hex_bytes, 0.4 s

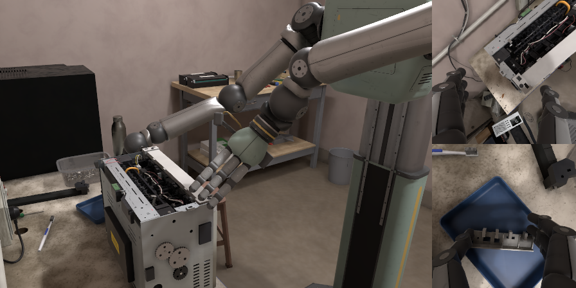R -360 614 1064, -46 89 2, -19 -11 98, 93, tips 0 -62 145, 23 49 147, 0 49 147, -23 60 145. L -3 344 656, -64 76 -10, 18 28 94, 126, tips 0 76 145, 23 -74 147, 0 -74 147, -23 -74 147. Camera 1403, 0 35 93, 100 -1 0

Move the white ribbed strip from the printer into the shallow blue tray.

7E67F782D8008008004988007E680080081280080080080080080E8007FF8037F9800800800000800800800800800800800800800800800800
